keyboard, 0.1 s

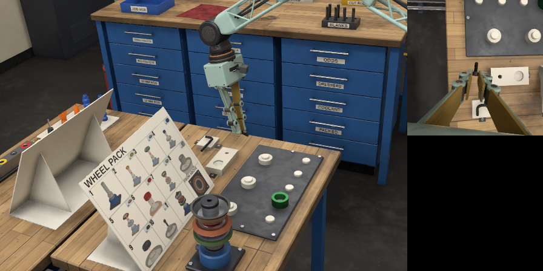R 39 904 1595, 15 97 -18, -61 -5 -79, 15. Camera 977, -5 50 86, 100 9 0

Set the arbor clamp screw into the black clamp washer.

> a3 r9 s21 q3 j3 x8
